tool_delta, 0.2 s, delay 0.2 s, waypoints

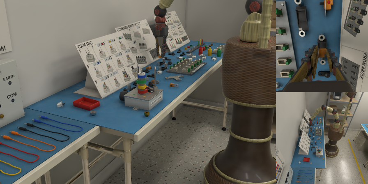R 140 539 2144, 1 100 -1, -88 2 48, 24. Base. Camera 615, -1 35 93, 100 2 0

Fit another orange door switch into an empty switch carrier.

R499499501499500500490 B500500500
